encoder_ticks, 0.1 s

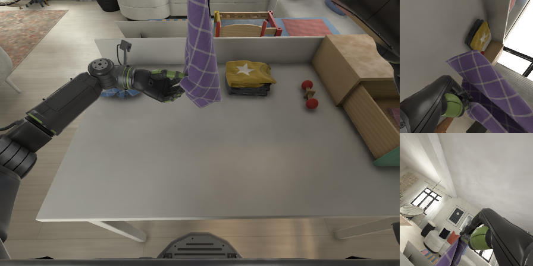R joints 94 29 -57 120 25 -74 62, 520 -10 1329, 78 34 -53, 49 20 85, 0, tips 14 44 124, 22 49 125, 6 50 125, -13 47 122, -28 49 109. L joints 57 37 -57 78 142 -66 79, 515 34 1061, -29 -84 46, -21 52 83, 0, tips 14 -47 122, 23 -52 126, 4 -48 126, -12 -47 122, -28 -49 109. Torso joints 417. Base. Head 0 54. Camera 108 -6 1375, 58 0 -81, 0 -100 0
3112,2379,1404,3415,2330,1210,2756,0,14,44,124,22,49,125,6,50,125,-13,47,122,-28,49,109,2697,2472,1404,2934,3660,1302,2950,0,14,-47,122,23,-52,126,4,-48,126,-12,-47,122,-28,-49,109,417,0,0,2048,2047,2662

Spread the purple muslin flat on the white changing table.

3112,2380,1405,3415,2330,1210,2756,0,21,85,97,17,23,111,5,37,118,-13,47,122,-28,49,109,2697,2472,1404,2934,3659,1303,2951,0,22,-84,98,17,-24,111,6,-34,118,-12,-47,122,-28,-49,109,417,-33,19,2051,2048,2662
